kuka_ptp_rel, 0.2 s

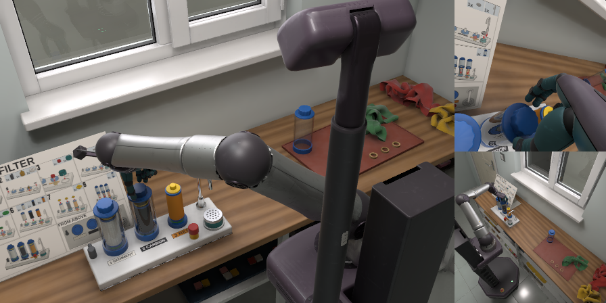R joints -84 46 -53 78 -1 65 83, 476 357 1014, -1 0 -100, 77 -64 -1, 56, tips 15 12 124, 23 82 126, 6 82 126, -10 40 64, -21 39 57. Torso joints 666. Base. Camera -507 595 1868, 70 -37 -61, -49 -87 -4

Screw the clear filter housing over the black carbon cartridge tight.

PTP_REL {A1 3.10, A2 -8.64, A3 6.15, A4 8.92, A5 -3.54, A6 -16.95, A7 -18.84}
GRIP(55.3)
SET_little({little_x 0.1, little_y -0.8, little_z 1.5})
